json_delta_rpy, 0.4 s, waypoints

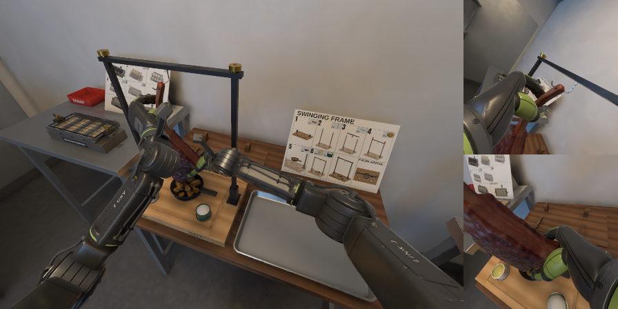R 617 137 934, 7 71 -70, 97 -21 -11, 61, tips 14 7 124, 24 84 126, 6 84 126, -10 42 56, -22 41 51. L 627 208 1186, 98 -18 -10, -21 -92 -33, 23, tips 14 -28 124, 21 -65 126, 6 -65 125, -10 -43 57, -22 -41 51. Base. Head 0 41. Camera 109 1 1436, 76 0 -65, 0 -100 0

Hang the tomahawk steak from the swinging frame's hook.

{"right": {"position": {"x": 0.2, "y": -0.4, "z": -1.1}, "rotation": {"roll": -0.1, "pitch": 0.1, "yaw": 0.0}, "grip": 0.93, "thumb": {"thumb_x": 1.0, "thumb_y": -13.0, "thumb_z": 0.0}, "index": {"index_x": 0.0, "index_y": 14.2, "index_z": -0.5}, "middle": {"middle_x": 0.0, "middle_y": 15.0, "middle_z": 0.0}, "ring": {"ring_x": 0.0, "ring_y": -2.0, "ring_z": 7.0}, "little": {"little_x": 0.3, "little_y": -1.4, "little_z": 6.5}}, "left": {"position": {"x": 0.5, "y": 0.0, "z": -2.6}, "rotation": {"roll": 0.0, "pitch": 0.3, "yaw": 0.0}, "grip": 0.45, "thumb": {"thumb_x": 1.0, "thumb_y": 10.0, "thumb_z": 0.0}, "index": {"index_x": 2.0, "index_y": -10.0, "index_z": 0.0}, "middle": {"middle_x": 0.0, "middle_y": -10.0, "middle_z": 0.0}, "ring": {"ring_x": 0.1, "ring_y": 1.8, "ring_z": 5.8}, "little": {"little_x": 0.2, "little_y": 1.4, "little_z": 6.4}}, "base": {"forward": -0.3, "left": 0.5, "turn_left": 0.0}, "head": {"pan": -0.6, "tilt": 0.0}}
